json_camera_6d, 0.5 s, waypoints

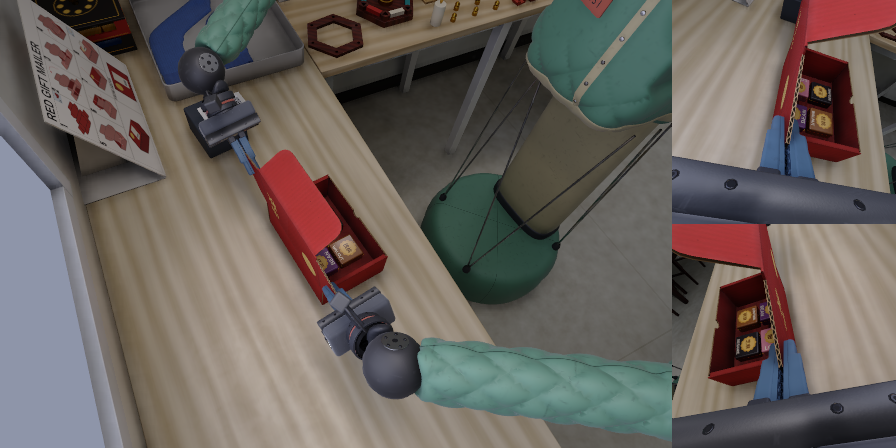R -169 -114 908, 44 88 19, -85 47 -22, 2. L -7 119 788, -42 -36 83, 85 -48 22, 2. Base. Camera 1694, 5 -49 -87
{"right": {"position": [-0.169, -0.114, 0.908], "rotation": [0.278, 0.066, -0.958, -0.854, 0.473, -0.215], "gripper": 0.002}, "left": {"position": [-0.007, 0.119, 0.788], "rotation": [-0.321, -0.802, -0.504, 0.849, -0.480, 0.222], "gripper": 0.002}, "base": [0.000, 0.000, 0.000]}

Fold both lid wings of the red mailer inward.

{"right": {"position": [-0.150, -0.118, 0.910], "rotation": [0.049, 0.141, -0.989, -0.993, 0.115, -0.033], "gripper": 0.000}, "left": {"position": [0.006, 0.106, 0.795], "rotation": [-0.496, -0.655, -0.571, 0.558, -0.744, 0.368], "gripper": 0.000}, "base": [0.000, 0.000, 0.000]}
